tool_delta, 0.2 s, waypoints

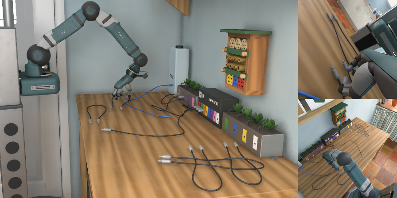R -137 431 1853, 0 99 17, -91 7 -40, 9, tips 18 29 106, 18 64 108, 6 43 74. Base. Camera 479, 0 22 97, 100 -2 0

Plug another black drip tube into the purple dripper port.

R490509521493503504499t500500500i500500500m501500499 B500500500
